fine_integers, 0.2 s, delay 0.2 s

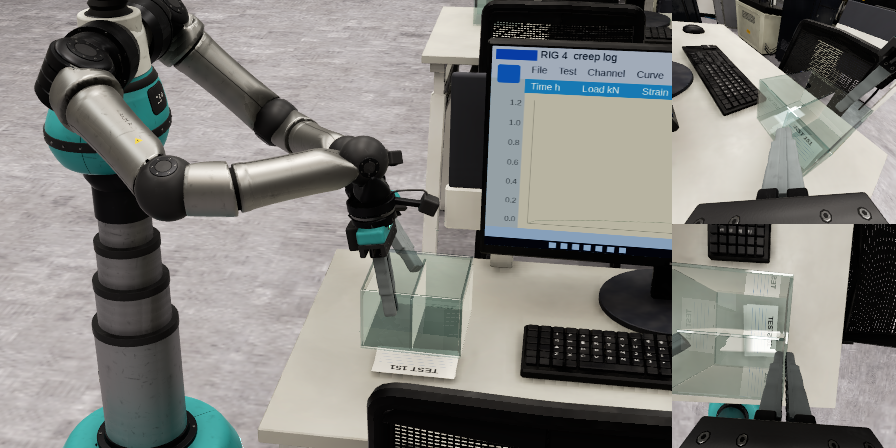R 518 -281 133, 17 0 -99, -4 -100 -1, 4. L 533 -129 127, 57 -64 -52, -58 -76 29, 0. Camera 728 -1702 927, -18 89 -42, 98 19 -2
51819,-28090,13258,-31230,619,-2630,364,53264,-12886,12660,22718,-5745,11008,0

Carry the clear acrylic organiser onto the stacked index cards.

52439,-28367,10424,-31294,677,-2776,0,53325,-14349,10372,22440,-5911,11075,0
